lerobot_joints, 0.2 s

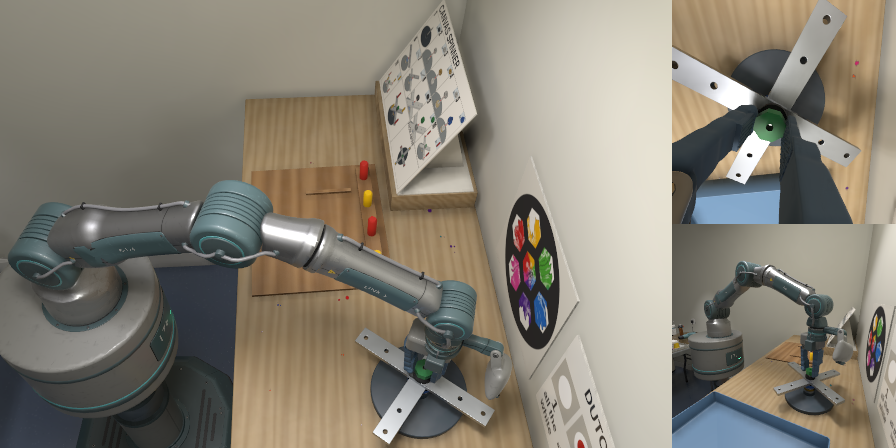R joints 13 58 57 0 65 100, 738 -164 116, 0 1 -100, 92 -39 0, 34. Torso joints 263. Base. Camera 547 -657 1260, 0 60 -80, 100 0 0
{"j1.pos": 13.1, "j2.pos": 58.0, "j3.pos": 57.0, "j4.pos": 0.4, "j5.pos": 64.7, "j6.pos": 99.6, "grip.pos": 38, "t1.pos": 262.7, "forward.pos": 0.0, "left.pos": 0.0, "turn_left.pos": 0.0}

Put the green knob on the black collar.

{"j1.pos": 13.6, "j2.pos": 57.5, "j3.pos": 58.1, "j4.pos": 0.3, "j5.pos": 64.3, "j6.pos": 126.1, "grip.pos": 27, "t1.pos": 262.7, "forward.pos": 0.0, "left.pos": 0.0, "turn_left.pos": 0.0}
